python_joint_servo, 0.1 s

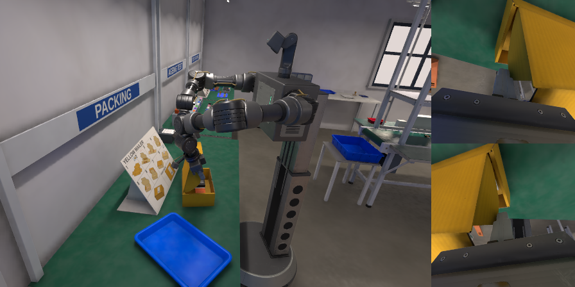R joints 91 9 -109 88 -64 26 -6, 450 -38 175, -38 19 -91, -10 -98 -16, 0. L joints 95 28 -116 94 -67 28 -25, 459 203 175, -39 -16 -91, 3 -99 16, 0. Torso joints 833. Base. Camera 610 1115 774, -20 -89 -42, -98 18 8
right.servo_j([1.591, 0.165, -1.911, 1.532, -1.115, 0.453, -0.102])
right.gripper.move(0.000)
left.servo_j([1.657, 0.483, -2.030, 1.636, -1.169, 0.486, -0.428])
left.gripper.move(0.000)
torso.move(0.833)
base.move(0.000, 0.000, 0.000)

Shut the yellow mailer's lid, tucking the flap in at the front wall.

right.servo_j([1.559, 0.184, -1.883, 1.642, -1.105, 0.255, -0.039])
left.servo_j([1.631, 0.536, -2.009, 1.765, -1.101, 0.300, -0.360])
